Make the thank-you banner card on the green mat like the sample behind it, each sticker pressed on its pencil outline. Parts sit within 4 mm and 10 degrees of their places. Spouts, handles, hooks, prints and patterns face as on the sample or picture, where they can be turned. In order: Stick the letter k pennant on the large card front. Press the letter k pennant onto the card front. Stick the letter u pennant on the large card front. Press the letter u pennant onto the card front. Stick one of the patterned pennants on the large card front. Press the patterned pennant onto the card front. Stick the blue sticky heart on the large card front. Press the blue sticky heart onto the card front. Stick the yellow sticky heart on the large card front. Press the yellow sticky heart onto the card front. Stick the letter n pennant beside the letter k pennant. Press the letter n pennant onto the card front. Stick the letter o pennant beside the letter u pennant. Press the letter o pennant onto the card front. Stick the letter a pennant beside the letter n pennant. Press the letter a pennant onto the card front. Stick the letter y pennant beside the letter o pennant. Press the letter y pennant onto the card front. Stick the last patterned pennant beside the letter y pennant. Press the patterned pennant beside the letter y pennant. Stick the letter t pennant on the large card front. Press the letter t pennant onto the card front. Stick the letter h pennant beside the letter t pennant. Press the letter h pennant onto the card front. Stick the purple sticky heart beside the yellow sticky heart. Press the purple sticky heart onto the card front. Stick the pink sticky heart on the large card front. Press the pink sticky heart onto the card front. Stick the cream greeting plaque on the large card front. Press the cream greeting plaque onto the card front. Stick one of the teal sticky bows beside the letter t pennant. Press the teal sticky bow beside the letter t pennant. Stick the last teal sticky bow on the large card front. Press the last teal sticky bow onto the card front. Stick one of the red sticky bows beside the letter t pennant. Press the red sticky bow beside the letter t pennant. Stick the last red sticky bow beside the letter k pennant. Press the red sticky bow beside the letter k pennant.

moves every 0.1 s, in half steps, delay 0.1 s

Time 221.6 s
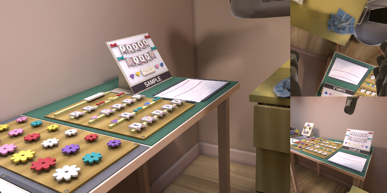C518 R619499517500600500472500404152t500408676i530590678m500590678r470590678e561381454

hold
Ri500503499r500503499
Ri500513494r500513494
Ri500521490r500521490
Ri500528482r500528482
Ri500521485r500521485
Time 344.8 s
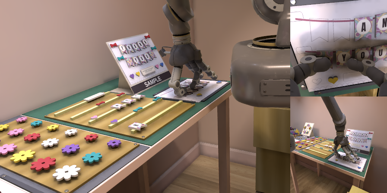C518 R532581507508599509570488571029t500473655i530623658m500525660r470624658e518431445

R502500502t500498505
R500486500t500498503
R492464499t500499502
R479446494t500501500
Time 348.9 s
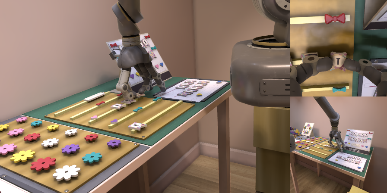C518 R487578497501600503566497575019t500477657i530599674m500520659r470603673e504437429

R500494500t500502499i500504498m500498499r500503498
R500486500t500501500i500508496m500499500r500503498
R504472502i500511494r500504497
R510462505i500511493m500499500r500507495
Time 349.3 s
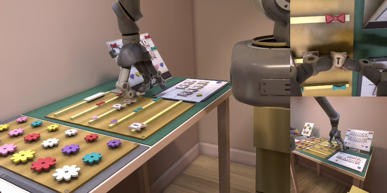C518 R488576497501600503566497575020t500477658i530604672m500520660r470606671e504436429

R531458515i500510493r500508494
R552460526500502498500t500500499i500508494m500499499r500508494
R571472534i500507495r500507495
R580490537502502498500i500505496r500506496
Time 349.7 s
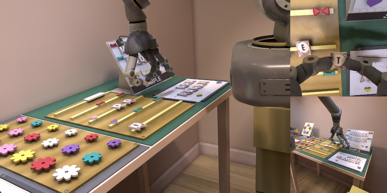C518 R496567501502600504567496574021t500476658i530615664m500521660r470615665e510431428

R582510539502504498500t500501500i500504497
R573524536502504496500t500502500i500501500m500497499r500499500
R555540527502504496500i500497503m500497498r500498502
R534546517504504498500i500493505m500496498r500496503
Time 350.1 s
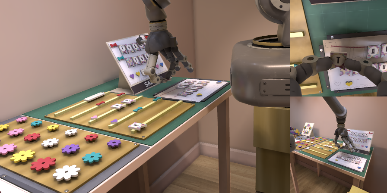C518 R513570509504600505569494572022t500476658i530620661m500521660r470618662e514430436

R515538507i500497502r500494504
R504524502i500498501m500497499r500498501
R500512500i500497502
hold
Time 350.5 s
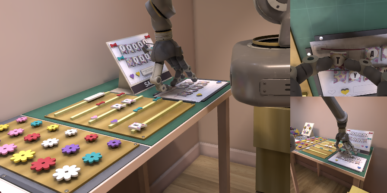C518 R516578511505600506570493571021t500476658i530615665m500520659r470610669e512434442

Rm500498499
Ri500499500r500507495
R500500500i500501499r500507494
R502506500500502498500i500502498r500507494
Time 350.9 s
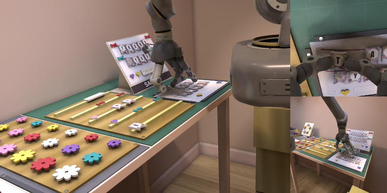C518 R516578511505600506570493571021t500476658i530611667m500520659r470613667e512434442

R502512500i500503498
R500514500m500499500r500505496
R500512500i500502499r500506495
R498508500i500502499
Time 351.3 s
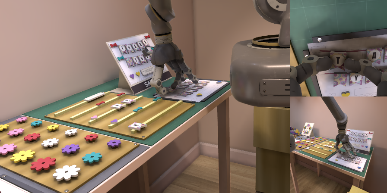C518 R516580511506600506570492571021t500476658i530614665m500520660r470614666e510436443

R498504500
R500502500i500501499r500505496
Rt500501499
Rt500501500m500499500r500501499
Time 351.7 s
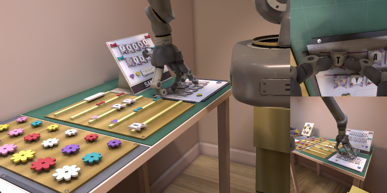C518 R516581511505600506570492571021t500476658i530616664m500521660r470615665e510436443

Rt500499500i500500501m500501500r500499501
Rt500497500m500502500
Rt500496500i500499501m500504500
Rt500496500i500501499m500504500r500504497
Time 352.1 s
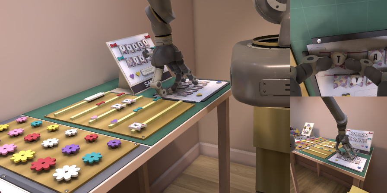C518 R516581511505600506570492571024t500475658i530617664m500522660r470614666e510436443

Ri500503497r500507495
Ri500509493r500507494
Ri500511491r500506495
Rr500505496
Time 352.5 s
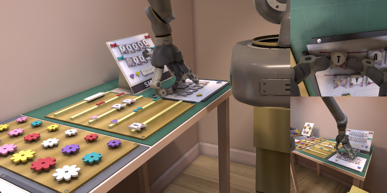C518 R516581511505600506570492571030t500472658i530616664m500525660r470618663e510436443

Ri500505496r500505496
Ri500503497r500504496
Rr500503497
hold
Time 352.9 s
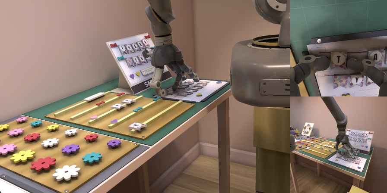C518 R516581511505600506570492571031t500472658i530624658m500525660r470623659e510436443

R500492498502500500500t500501500
R502484500504500498500
R511484509506500495500
R522492520505500494500
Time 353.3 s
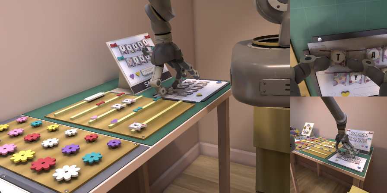C518 R517579511507599508570490571030t500472658i530625657m500525660r470624657e510435442

R524502522
R519508516
R511510509
R502512504
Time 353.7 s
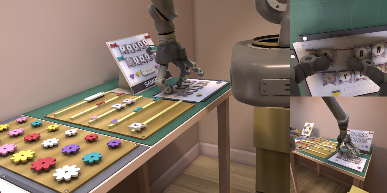C518 R521579515509599509570487570030t500472658i530625657m500525660r470624657e510436443

R498512500
R500514500t500499501
hold
Rt500497503
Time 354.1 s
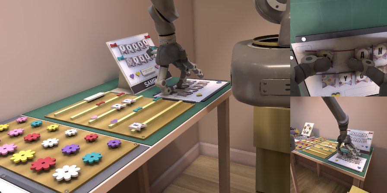C518 R521581515508599509569488571028t500474656i530625657m500525660r470624657e510437445

hold
hold
R500500502t500496504
R500486500t500497503m500499499
R494468495t500498503m500499500
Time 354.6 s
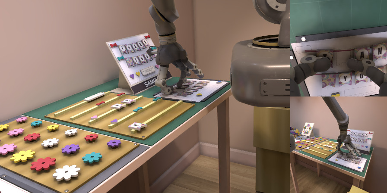C518 R521580515508599509570488571029t500473657i530625657m500525660r470624657e510437445

R483452485t500501500
R461448469
R444456455498498500500
R431470446498496502500t500501499
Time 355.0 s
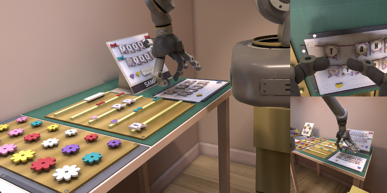C518 R517571512508599510570487570030t500472659i530625657m500525660r470624657e511432436

R427482440496494502500
R425490440494494503500
R423496440494494505500
R424500438494492505500
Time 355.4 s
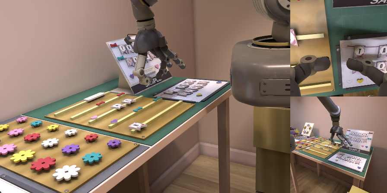C518 R501566499506599508567490573029t500473658i530625657m500525660r470624657e511429424

R424502438494492505500
R423508440494492505500
R425514442492492505500
R437520449494492505500
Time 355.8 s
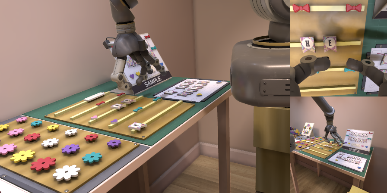C518 R484567485503600504563495577029t500473658i530625657m500525660r470624657e509429416

R450524460496494504500
R470526475496496504500
R487522491
R498512498
